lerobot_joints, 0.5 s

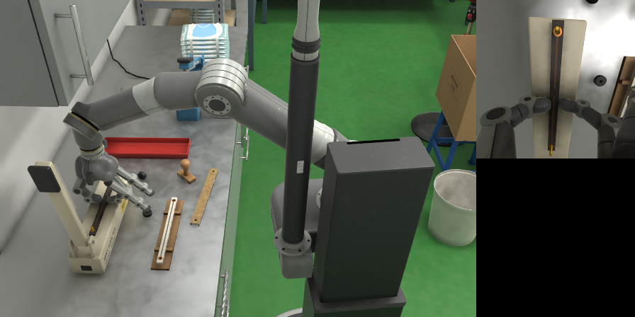R joints -88 46 -19 75 -5 73 146, 210 645 976, 0 0 -100, -15 -99 0, 14, tips 0 -20 158, 30 125 157, 0 17 160, -30 125 156. Torso joints 776. Base. Camera -863 333 1980, 77 -5 -63, -8 -100 -2
{"j1.pos": -88.5, "j2.pos": 45.7, "j3.pos": -19.0, "j4.pos": 75.0, "j5.pos": -4.7, "j6.pos": 72.6, "j7.pos": 145.7, "grip.pos": 9, "thumb_x.pos": 0.0, "thumb_y.pos": -20.1, "thumb_z.pos": 157.7, "index_x.pos": 30.3, "index_y.pos": 124.7, "index_z.pos": 156.8, "middle_x.pos": 0.0, "middle_y.pos": 17.3, "middle_z.pos": 159.8, "ring_x.pos": -30.3, "ring_y.pos": 125.0, "ring_z.pos": 156.5, "t1.pos": 775.6, "forward.pos": 0.0, "left.pos": 0.0, "turn_left.pos": 0.0}

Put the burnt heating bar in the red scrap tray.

{"j1.pos": -88.5, "j2.pos": 45.6, "j3.pos": -19.0, "j4.pos": 75.0, "j5.pos": -4.8, "j6.pos": 72.7, "j7.pos": 145.7, "grip.pos": 5, "thumb_x.pos": 0.0, "thumb_y.pos": -22.1, "thumb_z.pos": 157.7, "index_x.pos": 30.3, "index_y.pos": 125.4, "index_z.pos": 156.6, "middle_x.pos": 0.0, "middle_y.pos": 7.9, "middle_z.pos": 159.8, "ring_x.pos": -30.3, "ring_y.pos": 125.1, "ring_z.pos": 156.4, "t1.pos": 775.6, "forward.pos": -0.1, "left.pos": 0.0, "turn_left.pos": 0.0}
